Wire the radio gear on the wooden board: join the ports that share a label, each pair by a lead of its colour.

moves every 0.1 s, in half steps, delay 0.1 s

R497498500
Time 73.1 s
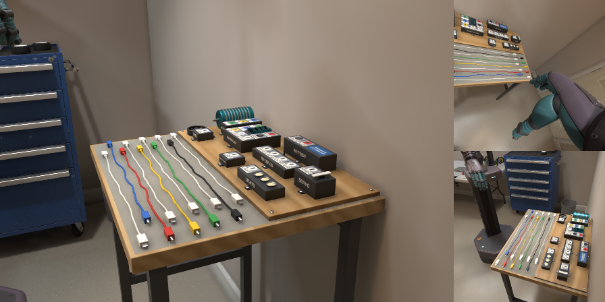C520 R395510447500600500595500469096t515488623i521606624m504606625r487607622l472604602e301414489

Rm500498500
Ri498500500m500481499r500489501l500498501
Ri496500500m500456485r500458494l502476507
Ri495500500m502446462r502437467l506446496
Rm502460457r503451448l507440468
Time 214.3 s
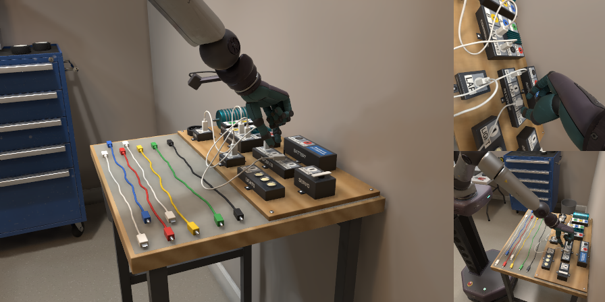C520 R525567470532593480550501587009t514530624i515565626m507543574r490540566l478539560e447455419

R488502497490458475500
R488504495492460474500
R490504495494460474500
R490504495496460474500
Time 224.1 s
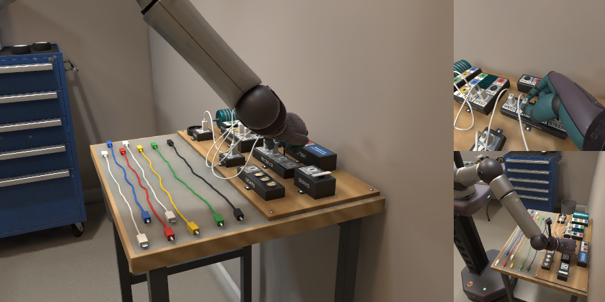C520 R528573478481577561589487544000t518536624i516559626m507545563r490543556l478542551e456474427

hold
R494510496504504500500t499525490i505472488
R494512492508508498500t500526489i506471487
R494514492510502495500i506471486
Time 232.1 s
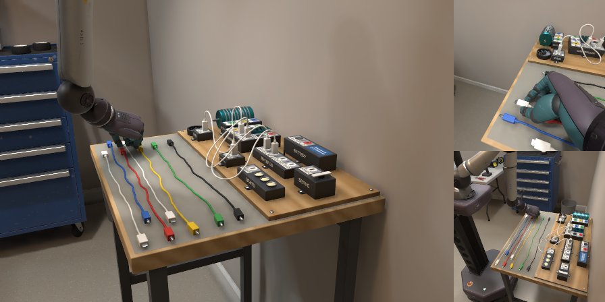C520 R434583517478582553592500539004t516531625i516557627m506544574r490540566l479539559e431456474

Rt501525490i504478489l501500497
Rm500500497r500500497
Ri503479491m500500497r500500497l501501497
Ri503478490m500500497r500500497
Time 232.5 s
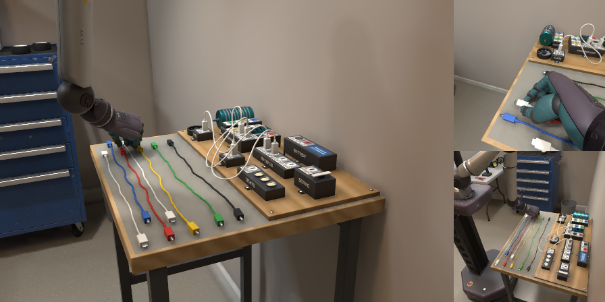C520 R434584517478582553592500539002t516532624i518555625m506544571r490540563l479539556e431457474

Rt502524491m500500497r500500497l500500498
Rm500500497r500501497l500500498
hold
Rm500500497r500501498l500501498
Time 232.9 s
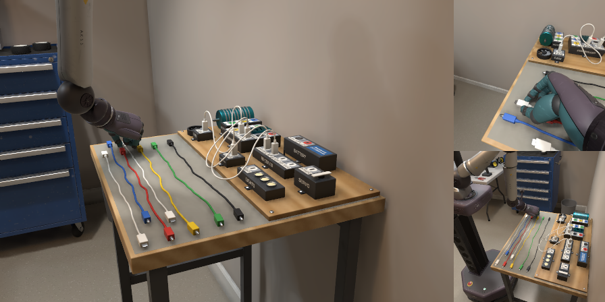C520 R434584517478582553592500539002t516532624i516555626m506544566r490541558l479540553e431457474

R500494498
R502480496
R509460487496500498500t502521493i504481492m500501498r500501499l500501499
R522438475490500495500t501514496i502487496
R540426460479500491500t501512497i502490497r499501499l500501499
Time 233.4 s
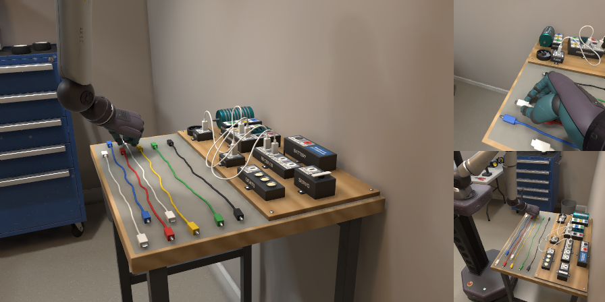C520 R434581517478582553592500539002t516532624i516555626m506544564r490541557l478541552e430454473

R559422442471500488500i502489496r499501499
R572428431465500484500
R581436423461500482500r500501499
R583446421457500483500
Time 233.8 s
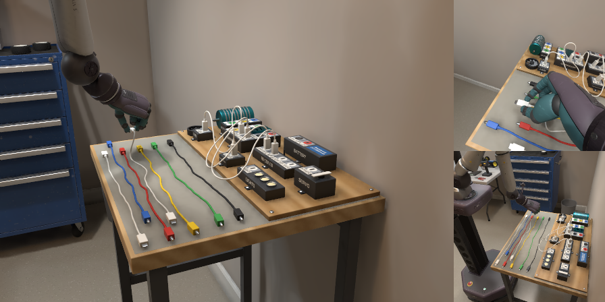C520 R443570509483590541592500539003t516532625i516556626m506545563r490542556l478542551e421439464

R581452423457500483500t501513496i502487495
R580458425455500481500
R578464427455502481500t502512496i502489496
R576468429455502481500t502514495i503486495
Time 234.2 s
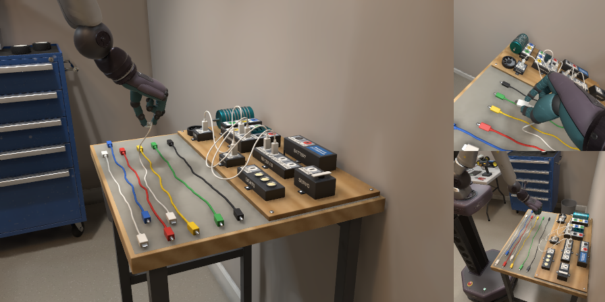C520 R456562496493598518592500539003t516532625i516556626m506545563r490543556l478542551e410429460

R576470431457502481500t502516495i503484494
R578472431457500481500t502518494i503481493
R578472433457500481500t502520493i503479491
R578474433455500481500t502522492i502477490
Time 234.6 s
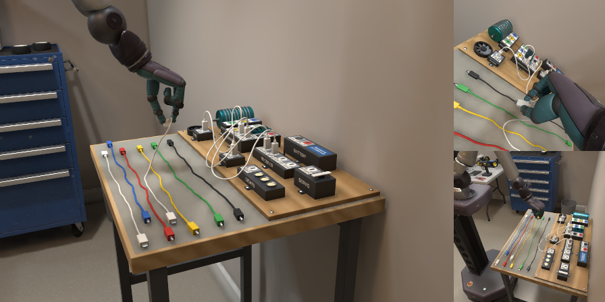C520 R469558484503600494592500538003t516533624i518556626m506545563r490543556l478542551e402429467

R580474435455500481500t503523491i503476489
R584476437455500481500
R590478438457500481500
R599484444457500481500
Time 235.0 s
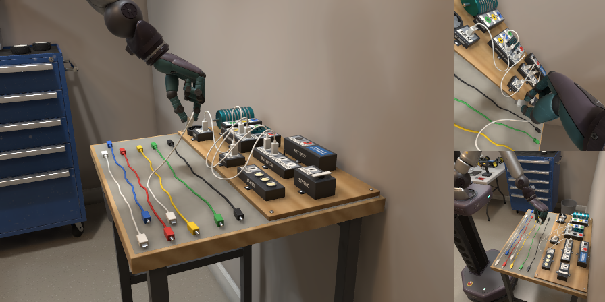C520 R485553471514593466592500538002t516533624i517556626m506545563r490543556l478542551e397438482

R609492451457500481500
R610514457457500481500
R606542465459500482500
R588566471463500484500
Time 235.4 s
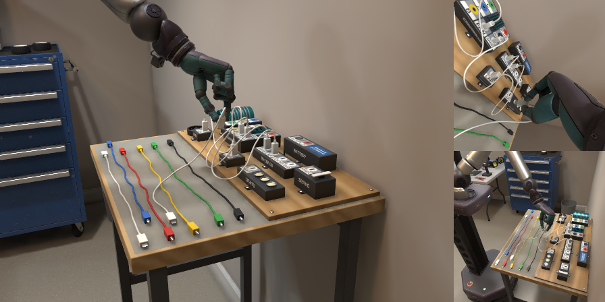C520 R502553462522581445592500538002t516533624i517556626m506545563r490543556l478542551e401456496

R565578476471500486500
R541576479479500489500
R525564482
R513546487t503516495i502483493
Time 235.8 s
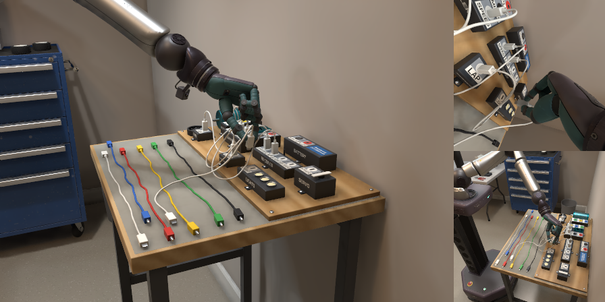C520 R513562459527570434593500538002t516533624i517556626m506545563r490543556l478542551e404475504

Rt503510497i501488496
hold
hold
R500500498t500511497
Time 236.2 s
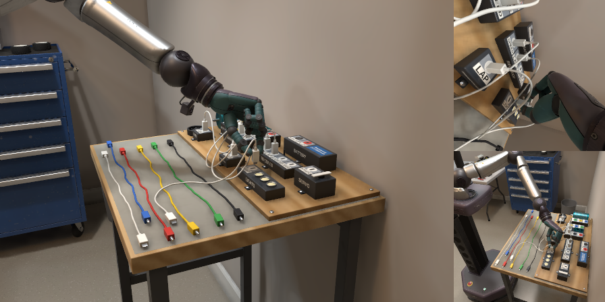C520 R515568457528568432592500538003t518533624i516557626m506545563r490543556l478542551e406483505

hold
R500500498
R498506498
R496514498
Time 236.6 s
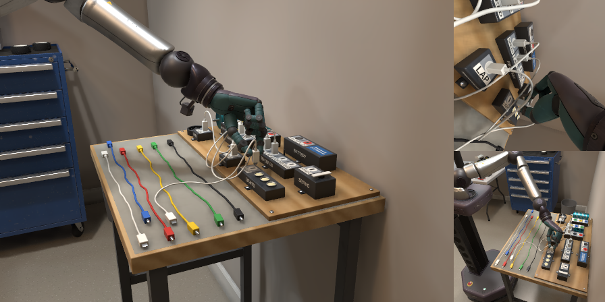C520 R515568458528568432592499538003t518532624i516556626m506545563r490543556l478542551e406483505

R494514500
R492508502
R492502504
R492500504
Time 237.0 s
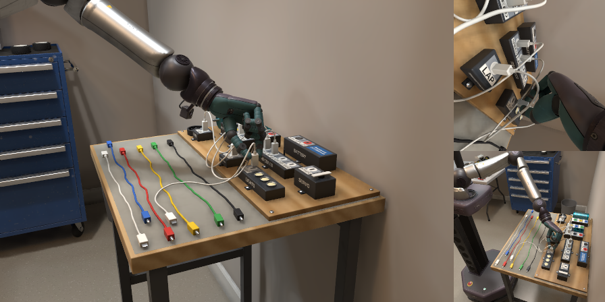C520 R514570458528568432592499538003t518532624i516556626m506545563r490543556l478542551e405485506

R494498504
R494498502
hold
hold
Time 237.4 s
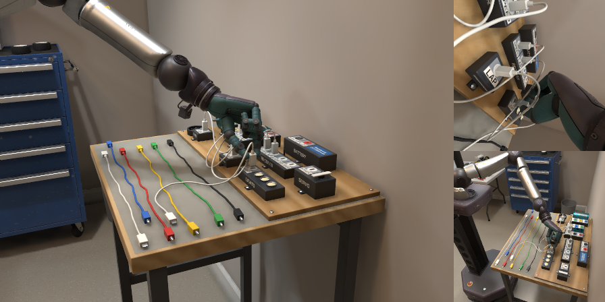C520 R513570459528568432592499538003t517532624i516556626m506545563r490543556l478542551e404485506

R500498496t499511497
R502498496
hold
hold
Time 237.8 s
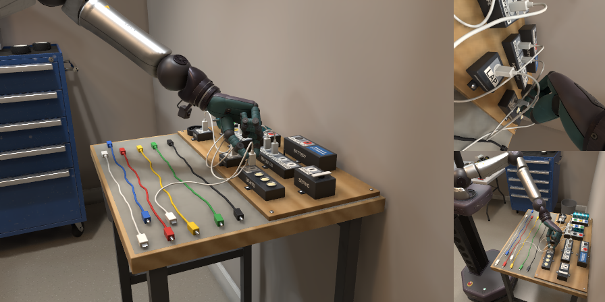C520 R513570459528568432592499538003t516532624i516556626m506545563r490543556l478542551e404485506

hold
R500500498498500500500
R502502500
R502506500
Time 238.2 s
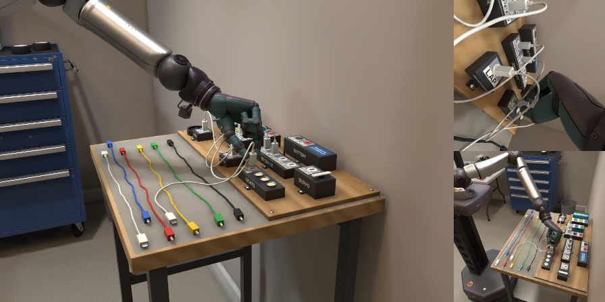C520 R513570459528568432592500538003t516532624i516556626m506545563r490543556l478542551e404485506

R502506500498500500500
hold
hold
hold
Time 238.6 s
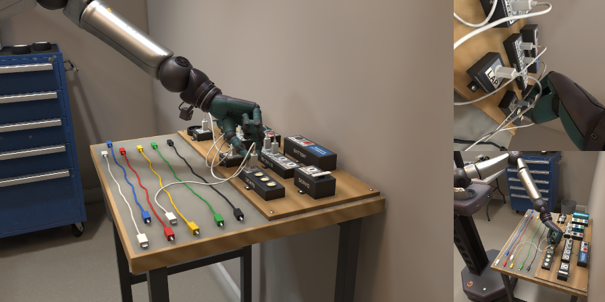C520 R514571459528567431592500538003t515532624i516556626m506545563r490543556l478542551e404487506

R496502498502496498500
R494502500502496496500t501515496i503485494
R494504500502502496500t501517495i503483493
R496506500502510496500t502519494i504481492
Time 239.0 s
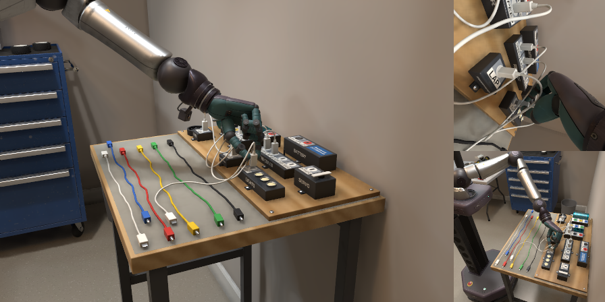C520 R514571460530567432592499539003t515532625i516556626m506545563r490543556l478542551e404488507

R498508498504512496500t502521493i503479491
R496508496504508494500t503523491i500476489
R498506496504508492500t503512495i496490495
R498504498504510492500t504504499i497496498
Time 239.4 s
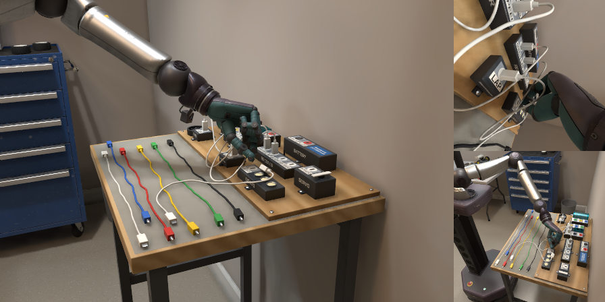C520 R513573460528567432594496534000t511543621i521546623m506545563r490543556l478542551e402491508

R498504498502510494500t505501500i498497499
Ri497497499
Rt505504499i499495498
Ri500495498
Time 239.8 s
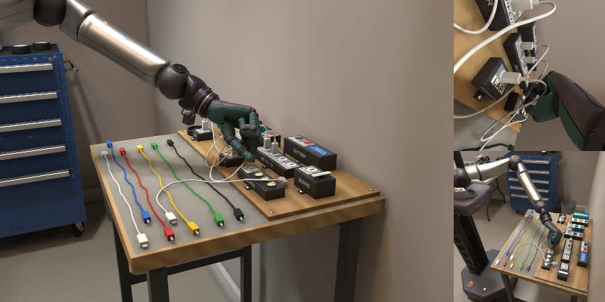C520 R513573460527567431595492530000t510540622i517547624m506545563r490543556l478542551e399496509

R500498498
hold
R498494498
R496488500
R496476502
R498460504
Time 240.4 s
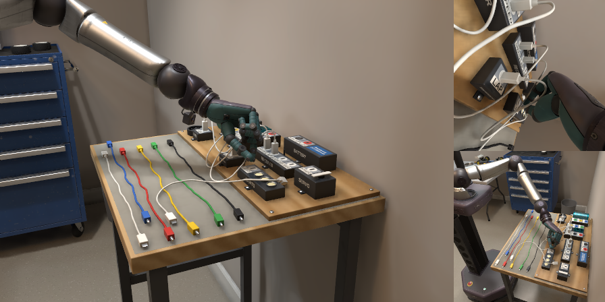C520 R513573460527567431595493530000t510540622i517547624m506545563r490543556l478542551e399496509

R502448500504504504500t506504500i501497499m500500501r500500501l500500501
R508444496513512511500t505498501i499505501m500499505r500499504l500500503
R513448487519522519500t505492502i498513502m500499509r500498508l501498506
R519454481525528522500t505490502i498515502m500501507r500499505l501498507
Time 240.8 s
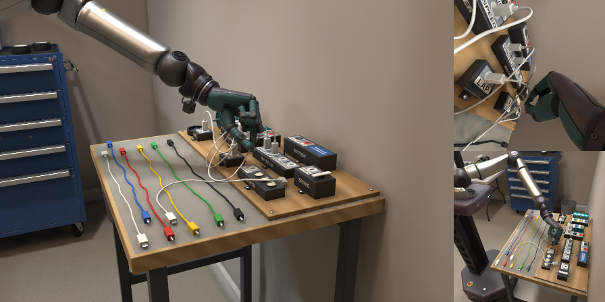C520 R513566460524569432596494528000t510540623i518548624m506544565r490542557l478542552e400487508

R522462475528530524500t502493501i498511501m500500503e583386421
R524470472529530522500i499505500m500500502r500500502l500499503
R526476470529530520500
R524484470529532520500m500500502r500500502
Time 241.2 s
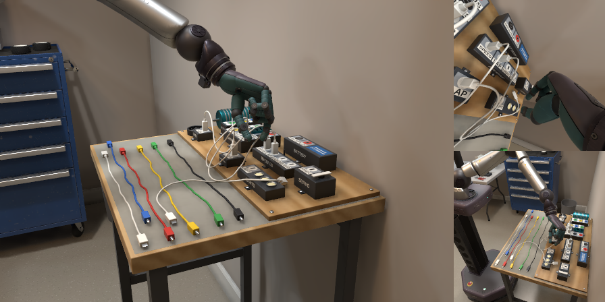C520 R515560457504580440599503512008t515531624i515562626m507544572r490541563l478539559e413469497

R524488470531534518500r500500502
R524492468531534516500m500499501
R522494469533534514500r500499501
R520498469533534514500
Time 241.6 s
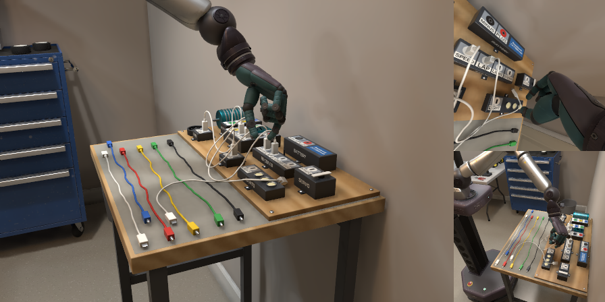C520 R519559453484589457599514493008t515531624i515563625m507544574r490541566l478539560e427460482

R520500471533534512500
R520502471531534512500
R518504471531534510500
R518506471531534508500
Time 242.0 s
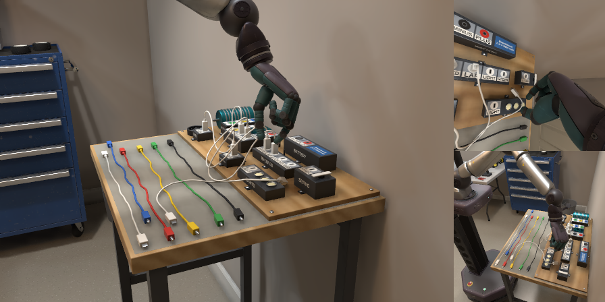C520 R522559450472593475595523479008t515530624i515563625m507543574r490540566l478539560e433459474

R516508469532536506500
R516510469532536506500
R514512471532536504500
R514512471530538504500
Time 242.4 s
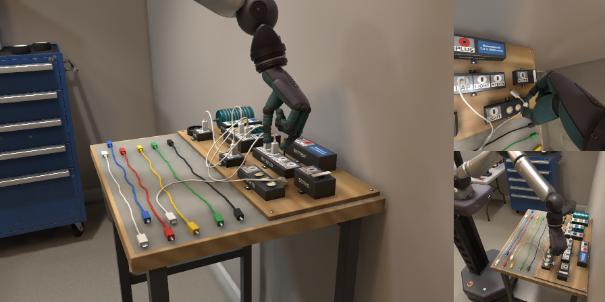C520 R525560446466594498589532466008t515530624i515563625m507543574r490540566l478539560e440460464

R514514473530538502500
R512516473530538502500
R512518473530538500500
R512520473530538498500
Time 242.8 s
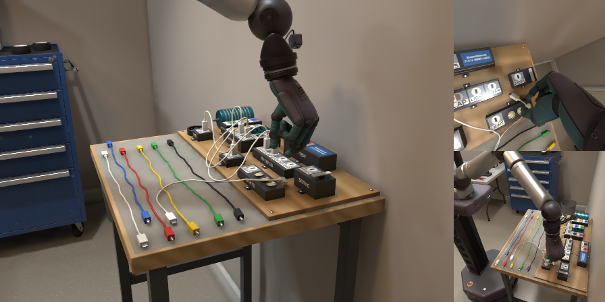C520 R527563443466592521579540454008t515530624i515563625m507543574r490540566l478539560e445462456

R511526475528538498500
R509530479528538498500
R505534488524534499500
R502536498520528497500
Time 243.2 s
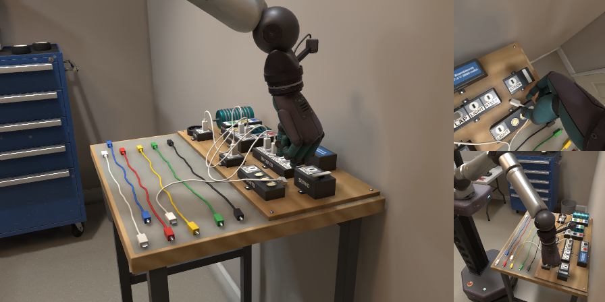C520 R529567440473587542569548445008t515530624i515563625m507543574r490540566l478539560e448463448

R498532504514520497500
hold
hold
hold
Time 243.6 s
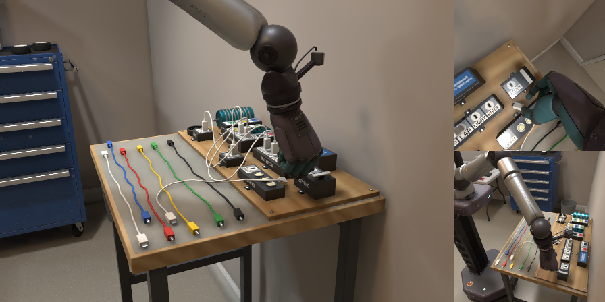C520 R530572440481582553562552441008t515530624i515563625m507543574r490540566l478539560e450465445

hold
hold
hold
R496498500
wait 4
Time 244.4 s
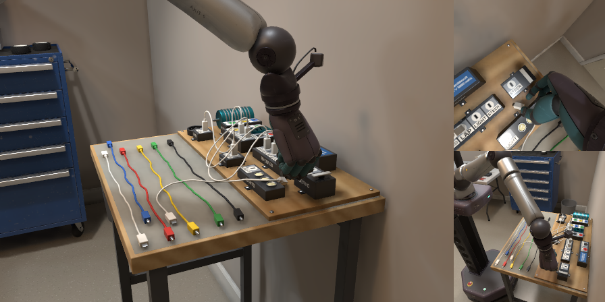C520 R530572440481582554562552441008t515530624i515563625m507543574r490540566l478539560e450465445

R496508504500502504500
R493518508500506506500
R491526515501508510500
R491526515503508510500
R489526513
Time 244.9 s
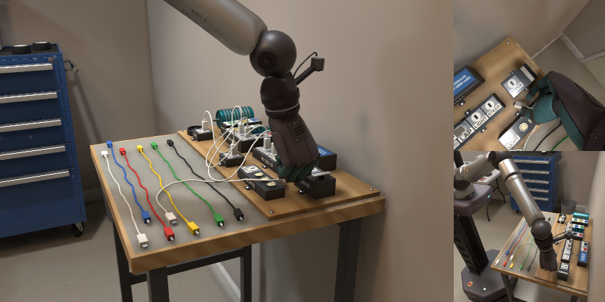C520 R529574442480582554559554440008t515530624i515563625m507543574r490540566l478539560e450467446

R487522509
R486518507
R488512503
R492508500
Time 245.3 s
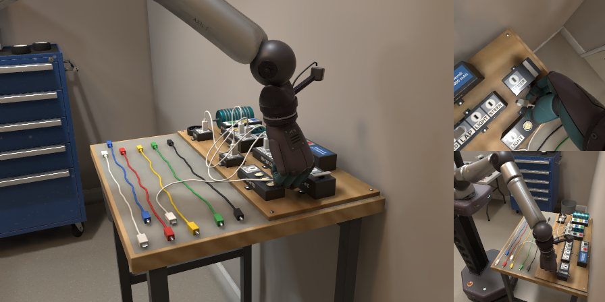C520 R528578444479580555556557439008t515530624i515563625m507543574r490540566l478539560e451469447

hold
hold
Rt500505500i501496500
hold
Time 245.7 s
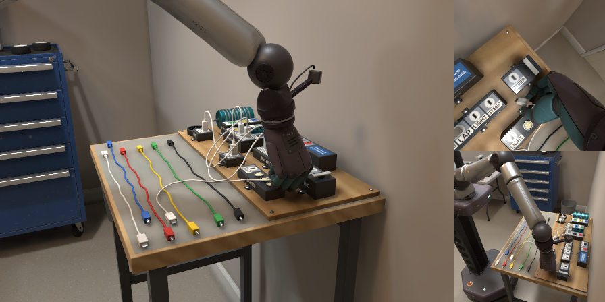C520 R527579444479580555556557439007t515531624i515562625m507543574r490540566l478539560e451469447

Rt500505500i500495500
Rt500503499i500497499
Rt501512496i502489496m500500498r500500498l501501498
Rt502520492i503481492m500500497r500500497
